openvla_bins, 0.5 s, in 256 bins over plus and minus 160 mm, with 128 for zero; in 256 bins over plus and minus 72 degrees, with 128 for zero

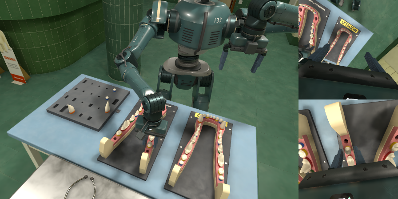R 2 171 775, -6 76 64, -97 -20 14, 33. L 328 -118 727, -7 76 64, 99 10 -2, 110. Base. Camera 677, 6 -76 -64

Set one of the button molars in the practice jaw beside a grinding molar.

101 65 131 128 130 130 78 128 128 128 128 128 128 255 128 128 128
